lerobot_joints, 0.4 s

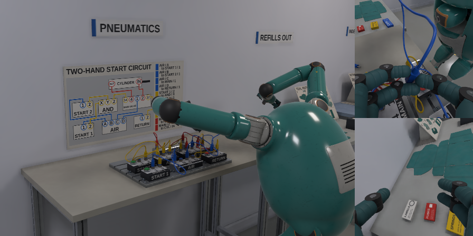R joints 159 84 -124 138 63 -114 -117, 456 -389 1076, 46 -78 -42, -87 -32 -36, 70, tips 0 -44 144, 12 43 146, -12 43 145. L joints 118 92 -93 103 -17 80 171, 405 190 1023, -38 -76 -52, -87 49 -8, 0, tips 0 10 130, 12 -12 132, -12 1 127. Torso joints 392. Base. Camera -841 1391 1489, 74 -63 -24, -64 -77 2
{"right_j1.pos": 159.0, "right_j2.pos": 83.8, "right_j3.pos": -123.8, "right_j4.pos": 138.1, "right_j5.pos": 63.4, "right_j6.pos": -113.6, "right_j7.pos": -116.7, "right_grip.pos": 55, "right_thumb_x.pos": 0.0, "right_thumb_y.pos": -44.2, "right_thumb_z.pos": 144.4, "right_index_x.pos": 11.5, "right_index_y.pos": 42.9, "right_index_z.pos": 145.5, "right_middle_x.pos": -11.5, "right_middle_y.pos": 42.8, "right_middle_z.pos": 145.2, "left_j1.pos": 118.2, "left_j2.pos": 92.3, "left_j3.pos": -92.5, "left_j4.pos": 102.6, "left_j5.pos": -16.8, "left_j6.pos": 79.7, "left_j7.pos": 171.3, "left_grip.pos": 0, "left_thumb_x.pos": 0.0, "left_thumb_y.pos": 10.3, "left_thumb_z.pos": 130.0, "left_index_x.pos": 11.5, "left_index_y.pos": -11.9, "left_index_z.pos": 131.6, "left_middle_x.pos": -11.5, "left_middle_y.pos": 1.2, "left_middle_z.pos": 126.7, "t1.pos": 392.2, "forward.pos": 0.0, "left.pos": 0.0, "turn_left.pos": 0.0}

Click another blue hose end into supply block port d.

{"right_j1.pos": 159.0, "right_j2.pos": 83.7, "right_j3.pos": -123.8, "right_j4.pos": 138.1, "right_j5.pos": 63.4, "right_j6.pos": -113.6, "right_j7.pos": -116.6, "right_grip.pos": 55, "right_thumb_x.pos": 0.0, "right_thumb_y.pos": -43.7, "right_thumb_z.pos": 144.0, "right_index_x.pos": 11.5, "right_index_y.pos": 42.6, "right_index_z.pos": 145.5, "right_middle_x.pos": -11.5, "right_middle_y.pos": 42.4, "right_middle_z.pos": 145.2, "left_j1.pos": 135.7, "left_j2.pos": 89.9, "left_j3.pos": -124.2, "left_j4.pos": 97.6, "left_j5.pos": -9.3, "left_j6.pos": 83.5, "left_j7.pos": 172.4, "left_grip.pos": 0, "left_thumb_x.pos": 0.0, "left_thumb_y.pos": 3.2, "left_thumb_z.pos": 125.0, "left_index_x.pos": 11.5, "left_index_y.pos": 2.1, "left_index_z.pos": 122.6, "left_middle_x.pos": -11.5, "left_middle_y.pos": 1.7, "left_middle_z.pos": 126.2, "t1.pos": 392.4, "forward.pos": 0.0, "left.pos": 0.0, "turn_left.pos": 0.0}
